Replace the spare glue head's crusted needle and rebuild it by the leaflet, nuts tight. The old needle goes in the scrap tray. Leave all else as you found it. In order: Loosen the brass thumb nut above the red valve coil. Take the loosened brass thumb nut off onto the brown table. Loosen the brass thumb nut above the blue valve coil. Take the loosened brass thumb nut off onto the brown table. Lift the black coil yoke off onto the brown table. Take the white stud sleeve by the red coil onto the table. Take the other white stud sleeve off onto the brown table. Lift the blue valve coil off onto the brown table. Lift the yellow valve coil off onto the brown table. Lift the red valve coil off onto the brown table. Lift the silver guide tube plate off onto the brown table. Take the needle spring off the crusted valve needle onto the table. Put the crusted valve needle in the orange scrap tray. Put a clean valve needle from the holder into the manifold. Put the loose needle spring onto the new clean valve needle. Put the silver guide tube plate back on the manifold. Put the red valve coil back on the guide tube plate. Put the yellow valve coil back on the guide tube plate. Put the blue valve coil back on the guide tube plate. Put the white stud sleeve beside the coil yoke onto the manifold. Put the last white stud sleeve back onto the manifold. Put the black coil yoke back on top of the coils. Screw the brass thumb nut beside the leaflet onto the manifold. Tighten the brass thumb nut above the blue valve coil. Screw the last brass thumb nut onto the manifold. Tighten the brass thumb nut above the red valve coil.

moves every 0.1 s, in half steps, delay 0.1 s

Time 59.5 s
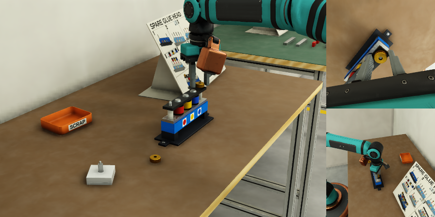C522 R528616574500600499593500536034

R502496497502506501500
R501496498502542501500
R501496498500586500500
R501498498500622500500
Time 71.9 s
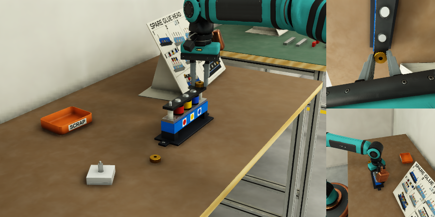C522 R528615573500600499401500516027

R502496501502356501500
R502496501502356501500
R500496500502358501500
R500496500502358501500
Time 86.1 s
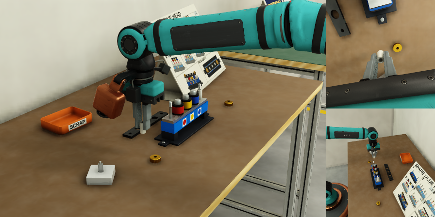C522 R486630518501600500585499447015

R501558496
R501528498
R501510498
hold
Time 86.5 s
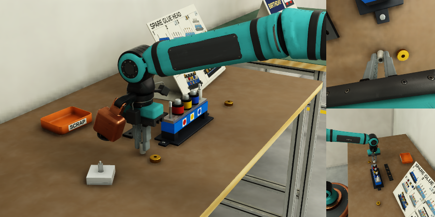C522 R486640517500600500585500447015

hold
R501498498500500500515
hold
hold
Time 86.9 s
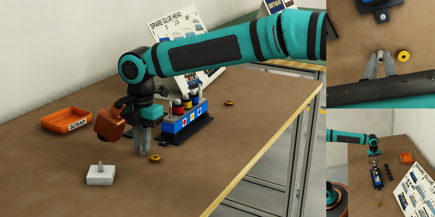C522 R486640517500600500585500447030

hold
R503494500
R503480500
R503456500
R506420505
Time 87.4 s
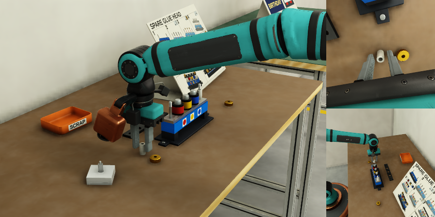C522 R486638517500600500585500447030

R512392514
R526380532
R542386554
R558406576
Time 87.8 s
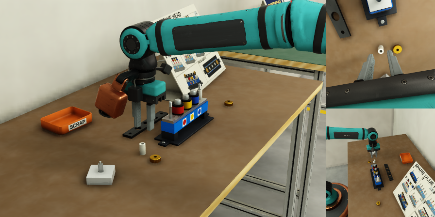C522 R488623520500600500585500447030

R571428592
R578452602
R583470608
R585484613
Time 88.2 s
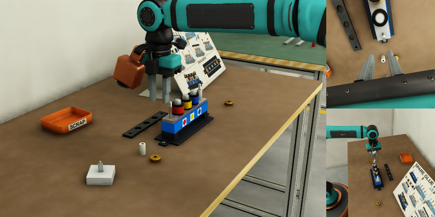C522 R500611535500600499585500447030

R587492614
R587498614
R587502614
R587508614
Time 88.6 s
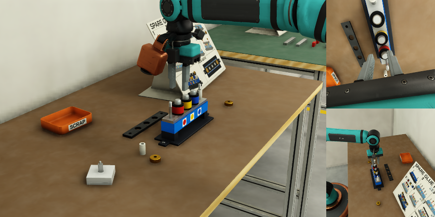C522 R513610553500600499585500447030

R583514608
R569524588
R550536563
R527552533
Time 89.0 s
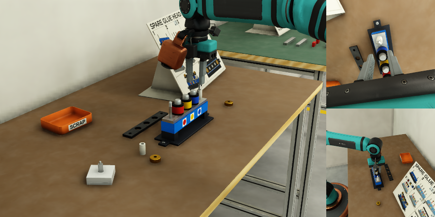C522 R526612570500600499585500447030

R514564515
R506554502
R501536498
R502516497
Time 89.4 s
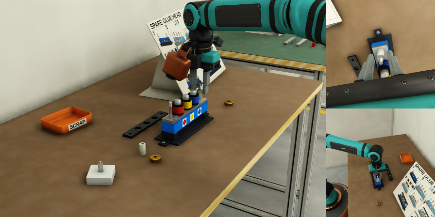C522 R529622573500600499585499447030

hold
hold
R501498498502500501470
hold
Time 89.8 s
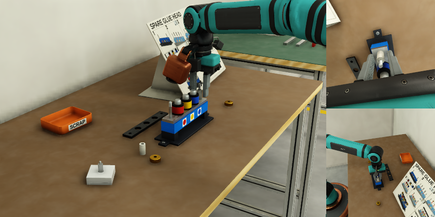C522 R529623573500600500585500447017

hold
R501496496500500500500
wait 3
R501476498
R501452498
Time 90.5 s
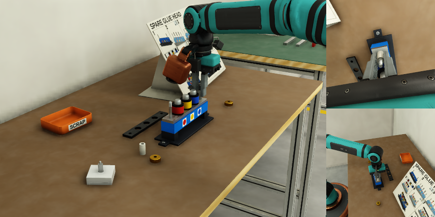C522 R529623573500600500585500447015

R501416498
R498394499
R484402508
R464430521
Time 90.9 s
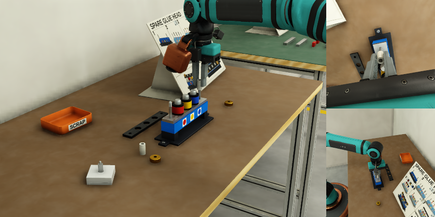C522 R528610574500600500585500447015

R433474542
R409510557
R408554558
R420590550
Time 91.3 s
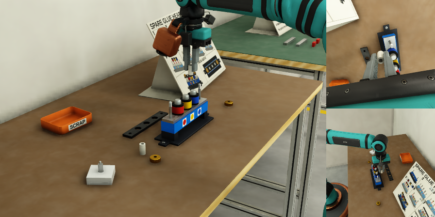C522 R520605579500600500585500447015

R446618532
R465630519
R484628508
R493616502
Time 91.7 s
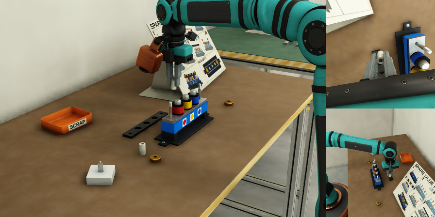C522 R508625587501600500585499447015

R498586499
R502556497
R502526497
R502510497
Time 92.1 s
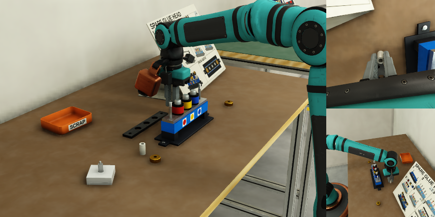C522 R508639587500600500585500447015

hold
hold
hold
R501498498500500500515
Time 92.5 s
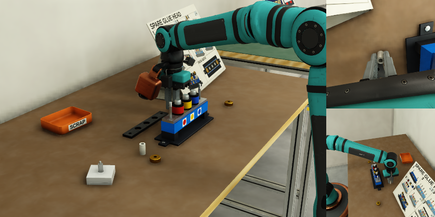C522 R508640587500600500585500447015

hold
hold
hold
R501492498
R501474498
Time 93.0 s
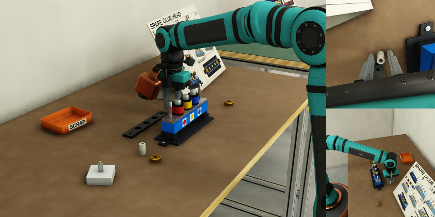C522 R508640587500600500585500447030

R501450498
R503412492
R508382486
R520366470
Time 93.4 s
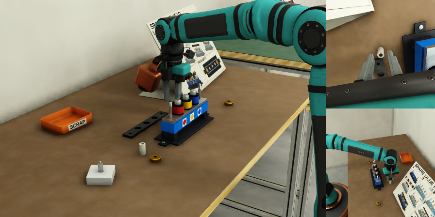C522 R508632587500600500585500447030

R535370451500500500518
R555398424
R567432405
R569480402
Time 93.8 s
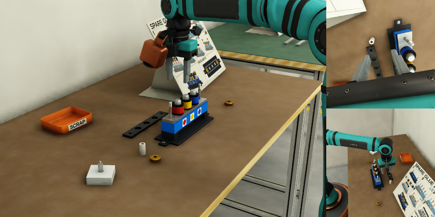C522 R515611576500600500585500447048

R561520413
R541558443
R523574470
R508564489
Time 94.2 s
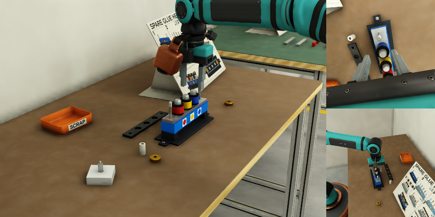C522 R523618565500600500585500447048

R502542497
hold
hold
hold
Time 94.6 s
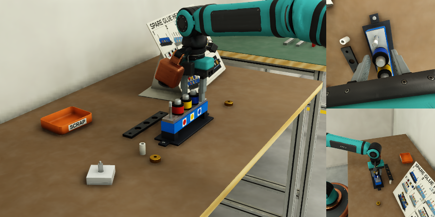C522 R523623565500600500585500447048

R501498498500500500460
R501498498500500500460
R501498498500500500460
hold
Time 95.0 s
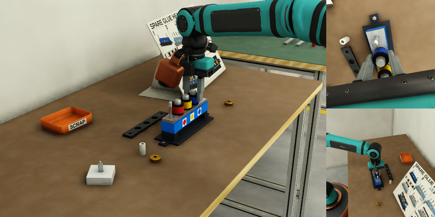C522 R523623565500600500585500447033

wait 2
R500476497
R500452497
R500424497
R494412501
R466422512
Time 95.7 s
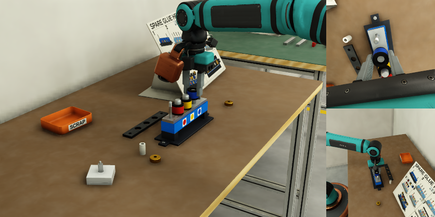C522 R523616565500600500585500447033

R429442527
R394466540
R374484550
R368500551
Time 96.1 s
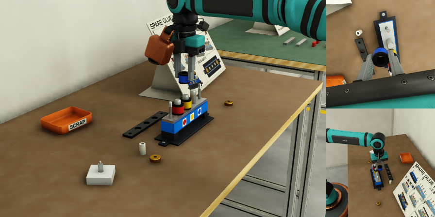C522 R511607570501600500585499447033

R368516551
R379544546
R394572540
R419602531
